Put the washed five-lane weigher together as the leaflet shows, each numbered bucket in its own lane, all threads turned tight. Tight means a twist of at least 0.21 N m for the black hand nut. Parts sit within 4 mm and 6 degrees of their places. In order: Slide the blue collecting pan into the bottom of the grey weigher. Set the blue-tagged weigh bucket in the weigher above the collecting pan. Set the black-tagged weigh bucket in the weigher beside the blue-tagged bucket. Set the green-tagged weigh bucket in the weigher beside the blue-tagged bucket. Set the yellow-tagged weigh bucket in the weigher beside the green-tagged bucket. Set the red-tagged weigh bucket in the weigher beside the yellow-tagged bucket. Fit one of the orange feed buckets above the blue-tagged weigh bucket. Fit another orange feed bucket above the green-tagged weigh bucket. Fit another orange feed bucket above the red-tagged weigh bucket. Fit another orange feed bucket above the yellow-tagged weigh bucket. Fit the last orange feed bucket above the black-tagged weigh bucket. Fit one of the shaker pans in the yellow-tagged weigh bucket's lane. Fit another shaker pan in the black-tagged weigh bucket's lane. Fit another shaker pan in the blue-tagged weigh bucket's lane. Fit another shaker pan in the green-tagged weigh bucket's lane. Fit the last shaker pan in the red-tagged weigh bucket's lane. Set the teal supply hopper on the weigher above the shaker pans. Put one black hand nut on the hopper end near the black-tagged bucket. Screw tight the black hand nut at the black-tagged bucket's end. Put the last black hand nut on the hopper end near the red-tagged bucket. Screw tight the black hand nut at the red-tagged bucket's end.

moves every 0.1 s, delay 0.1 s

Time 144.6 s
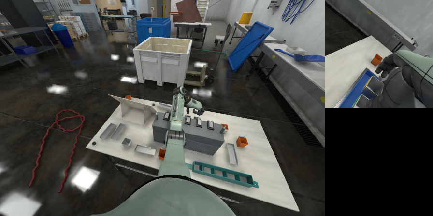C545 R568666408511599502599490488073t519509649i531601650m508601650r487548578e519629322 E515545

R450469516502484498500
R448470512502484498500
R446474506502484499500
R444477501502484500500
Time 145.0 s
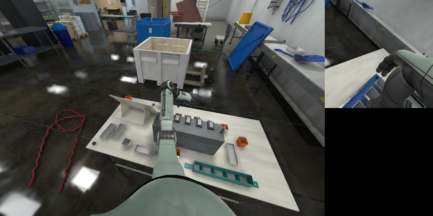C545 R546652415513599509598486512078t520507649i531604650m508605650r487548579e509630321 E515545

R442480495501485500500
R442483490501485500500
R442488485500485500500
R443492481500485500500
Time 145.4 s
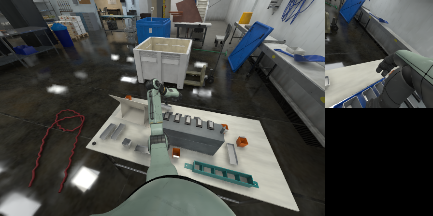C545 R518642413511598514591484538078t520507649i531604650m508605650r487548579e495636315 E515545

R444497477499485500500
R445501474498486500500
R446504472498486501500
R447508470498486501500
